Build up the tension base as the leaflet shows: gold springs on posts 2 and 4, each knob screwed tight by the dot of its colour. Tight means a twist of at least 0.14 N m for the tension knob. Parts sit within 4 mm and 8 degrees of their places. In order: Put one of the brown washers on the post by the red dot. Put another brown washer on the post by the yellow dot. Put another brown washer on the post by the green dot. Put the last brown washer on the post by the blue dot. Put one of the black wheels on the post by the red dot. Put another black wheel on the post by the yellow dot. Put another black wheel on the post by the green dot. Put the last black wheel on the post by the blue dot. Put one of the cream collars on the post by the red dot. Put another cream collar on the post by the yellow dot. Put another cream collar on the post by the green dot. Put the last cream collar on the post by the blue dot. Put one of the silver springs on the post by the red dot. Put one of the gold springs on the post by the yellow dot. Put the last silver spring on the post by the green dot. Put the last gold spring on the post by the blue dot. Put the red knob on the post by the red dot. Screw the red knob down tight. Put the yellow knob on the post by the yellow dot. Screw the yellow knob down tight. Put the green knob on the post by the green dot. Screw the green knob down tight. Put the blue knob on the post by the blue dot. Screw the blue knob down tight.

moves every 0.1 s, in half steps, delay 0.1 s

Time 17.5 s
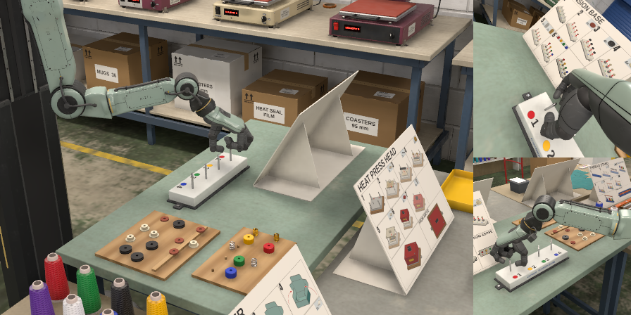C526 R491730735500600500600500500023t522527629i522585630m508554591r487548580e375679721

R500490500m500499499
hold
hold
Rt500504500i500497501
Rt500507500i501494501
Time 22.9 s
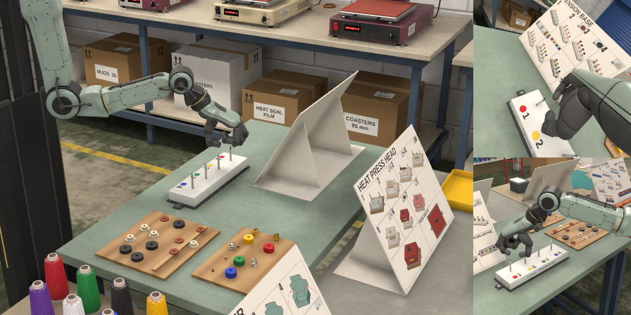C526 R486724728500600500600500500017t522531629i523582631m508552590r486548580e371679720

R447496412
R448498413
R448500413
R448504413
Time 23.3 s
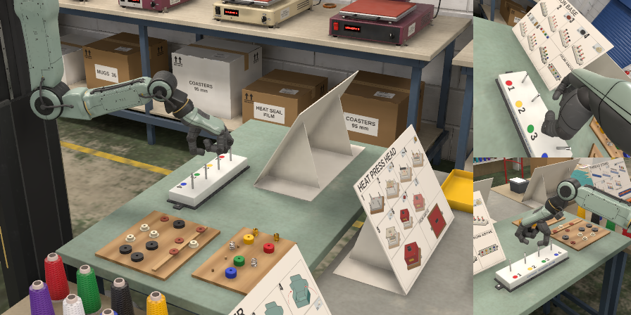C526 R475722709501600501600499500017t522531629i523582631m508552590r486548580e361679721

R448506413
R449508411
R449512411
R448518413
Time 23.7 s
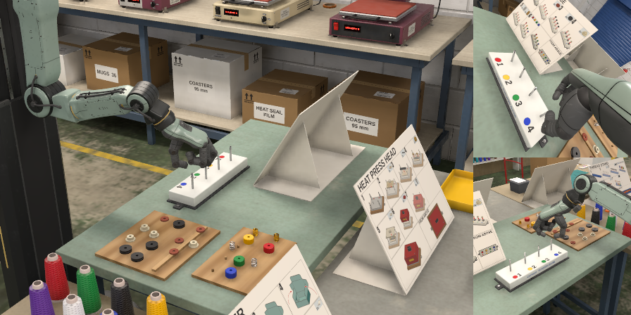C526 R463723689501600501600499500017t522531629i523582631m508552590r486548580e358679724

R448522414
R450530418
R456538423
R465544437
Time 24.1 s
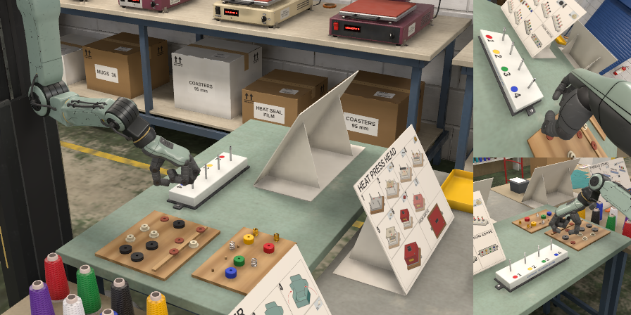C526 R452728671501600501600499500017t522531629i523582631m508552590r486548580e360679725

R474548455
R484544474
R493536487
R498524495
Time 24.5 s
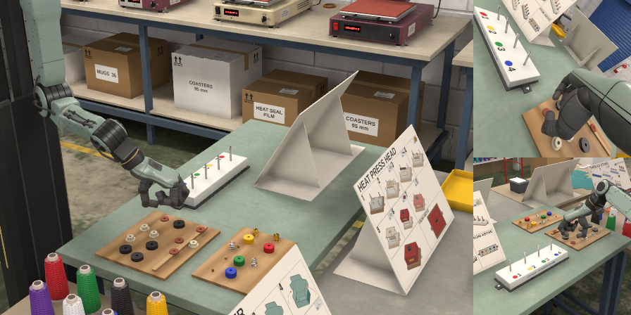C526 R445738660500600501600500500017t522531629i523582631m508552590r486548580e363679723

R498512499
R500504500
R500502500
hold
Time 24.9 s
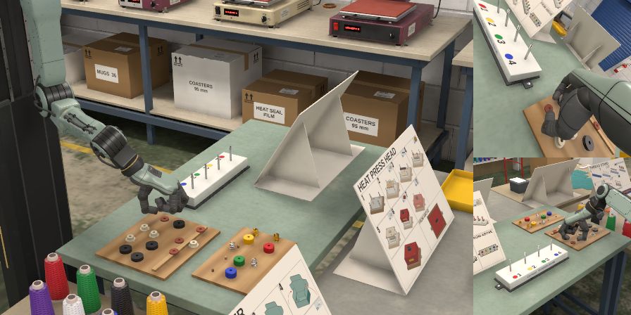C526 R445741659500600500600500500017t522531629i523582631m508552590r486548580e364679723

hold
R501508503
R501516503
R501520503
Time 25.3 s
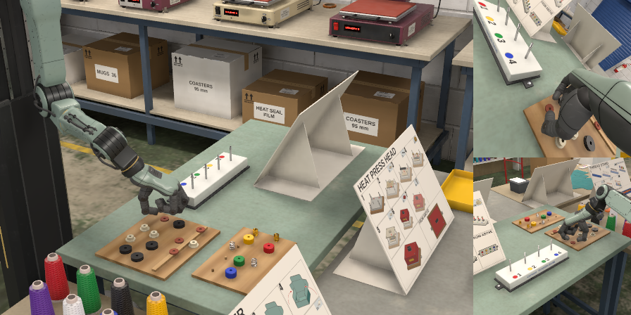C526 R445743660500600500600500500017t522531629i523582631m508552590r486548580e364679723

R502518501
R500512500
R500506500
hold
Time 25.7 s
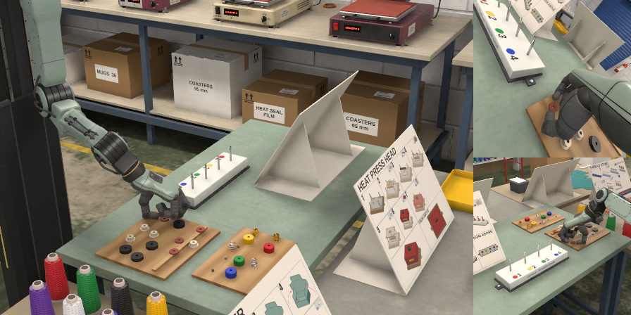C526 R446746660500600500600500500017t522531629i523582630m508552590r486548580e364679723

hold
Rt500504499i500497500
Rt500505499i500495500
hold
R497502501i501495500
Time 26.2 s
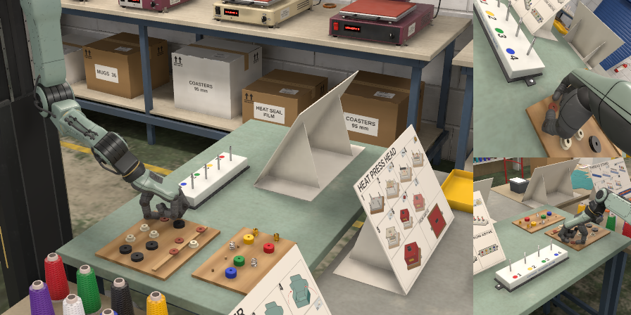C526 R446746660500600500600500500012t522535628i523579630m508552590r486548580e364679723

Rt500501500i501495500
Rt500501500
R500502500t500502500i500496500
Rt500503500i500496500
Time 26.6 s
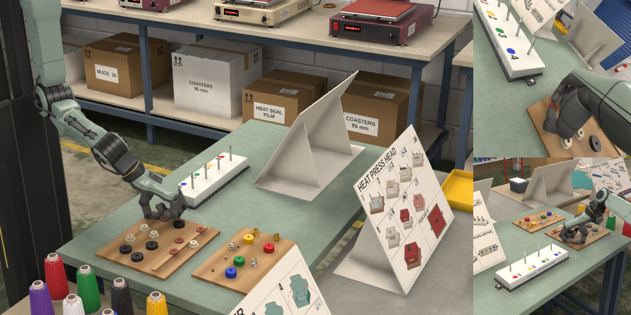C526 R445746660500600500600500500007t522537628i524574630m508552590r486548580e364679723

Rt500499501i500499501
Rt500501499i500499499m500500499r500500499
Rt500502499i500498499m500499496r500500496
Rt500503499i500497499
Rm500500496r500500496
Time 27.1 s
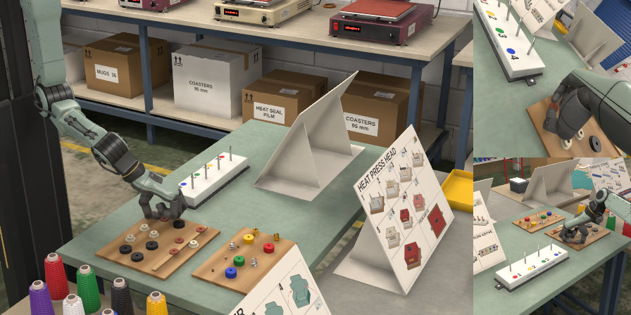C526 R445746660500600500600500500006t522537628i524573630m508552587r486549577e364679723

R500500500m500500496r500500497
R500494500m500500496r500500497
R500486500m500500497r500501497
R502472501
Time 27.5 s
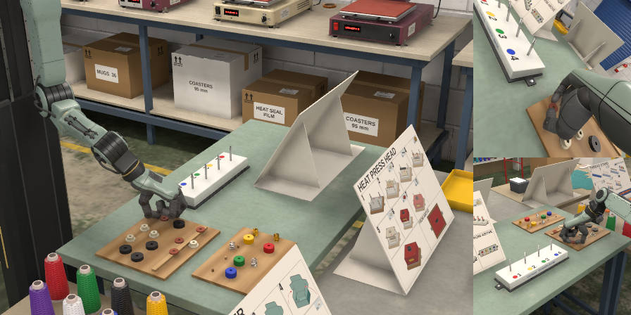C526 R445745660500600500600500500006t522537629i524573631m508552582r487549573e364679723

R505456507m500501498r500501498
R515442523
R526438545
R538442562
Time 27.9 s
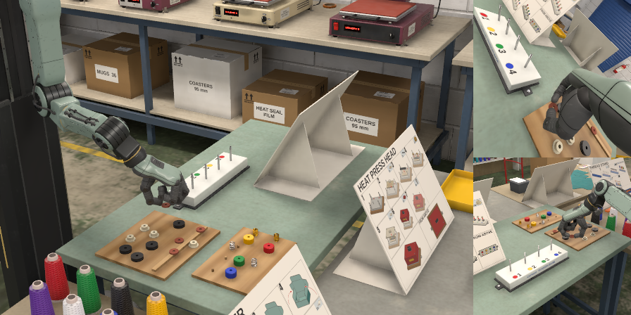C526 R448735664500600500600500500007t522537629i524573631m508553580r486550571e363679724

R545452578
R551462585
R553470588
R554476591
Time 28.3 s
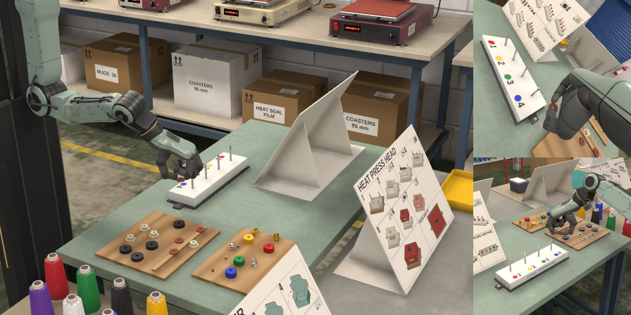C526 R458725681499600499600501500007t522537629i524573631m508553580r486550571e359679725

R554482591
R554488591
R556490592
R558494593
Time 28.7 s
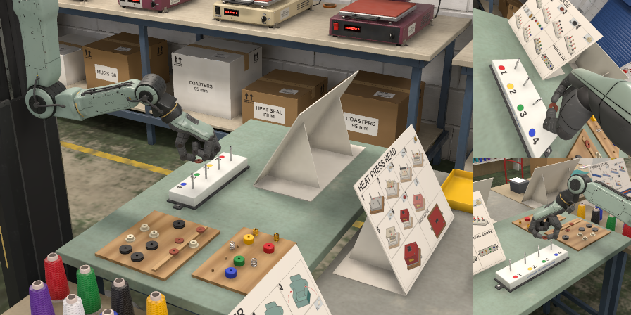C526 R470721701499600499600501500007t522537629i524573631m508553580r486550571e359679722

R556498592
R554502591
R552506587
R546508576
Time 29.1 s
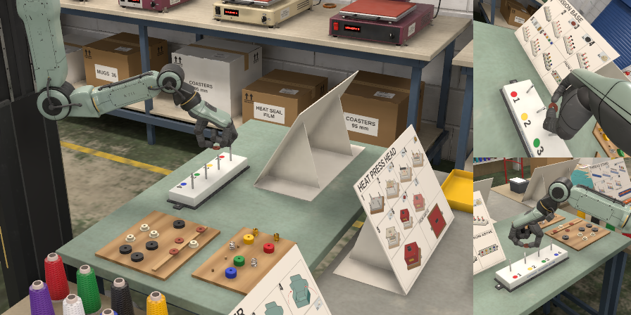C526 R482721722499600499600501500007t522537629i524573631m508553580r486550571e366679720

R539512563
R530514547
R519516532
R511514517
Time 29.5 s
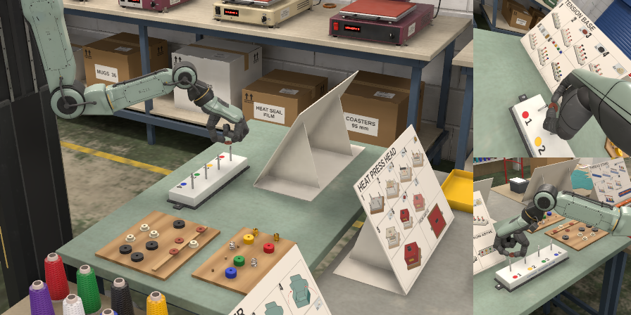C526 R490723734500600500600500500007t522537629i524573631m508553580r486550571e375679721

R503510506
R500504500
R498502499
hold
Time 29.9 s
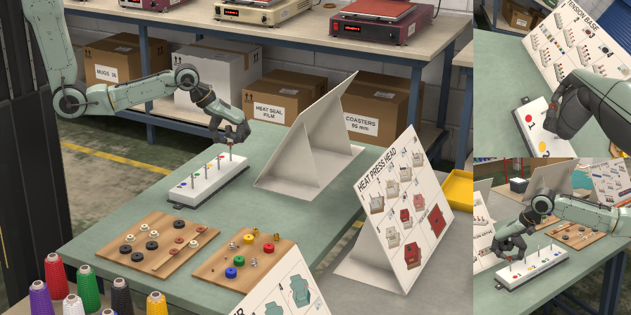C526 R491725736500600500600500500007t522537629i524573631m508553580r486550571e376679721

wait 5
R500504500
R501508503
R501514503
R500516500
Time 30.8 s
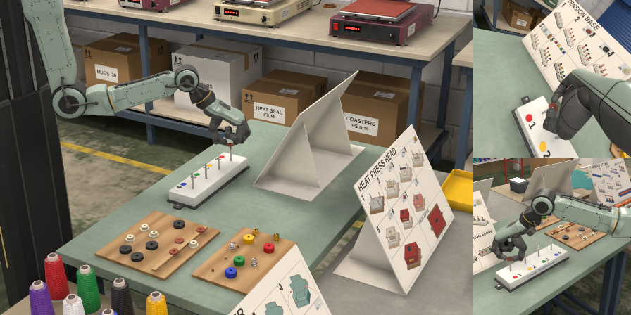C526 R491726736500600500600500500007t522537629i524573631m508553580r486550571e376679721

hold
hold
R500500500
hold
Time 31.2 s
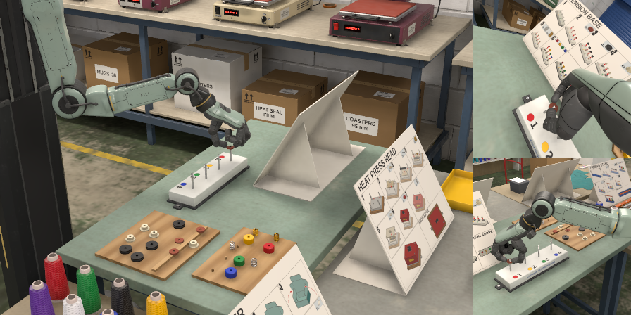C526 R491728736500600500600500500007t522537629i524573631m508553580r486550571e376679721

R500502500
R500514500t500502499m500500501r500500501
R500528500i500498499
R500540500t500501499m500500502r500500502
R500544500m500500502r500500502
